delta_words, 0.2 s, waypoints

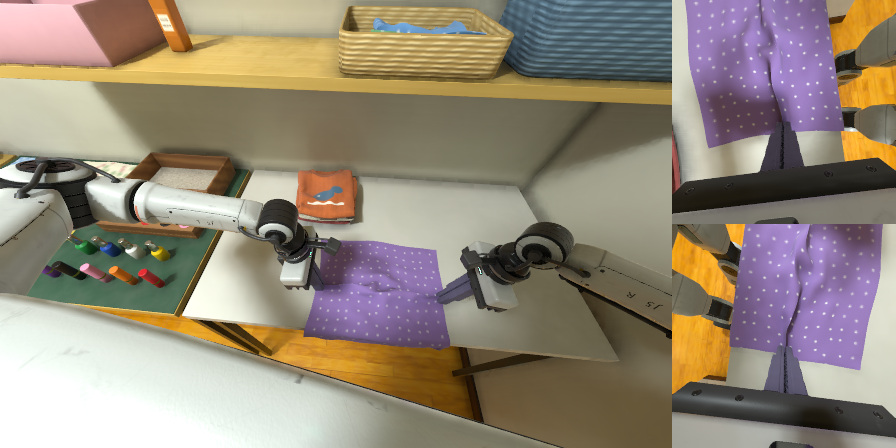R 268 553 200, -24 97 2, 10 0 100, 3. L -45 552 235, 21 98 -2, -10 0 -99, 3. Base. Head 14 52. Camera 1360, 0 79 62, 100 0 0

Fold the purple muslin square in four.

R up 16 away 2 close 3 L up 17 near 1 tipright 1 close 2 B500500500
